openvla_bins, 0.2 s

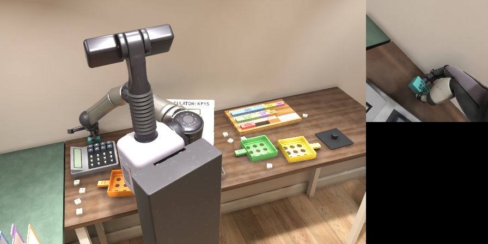R -425 76 1582, 4 81 58, -19 -57 80, 23, tips 13 21 105, 20 56 105, 5 56 105, -8 34 55. Base. Camera 995, -5 -81 -59

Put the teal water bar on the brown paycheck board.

136 107 105 129 121 123 22 129 130 128 127 127 129 128 127 128 128 128 128 128 128 128
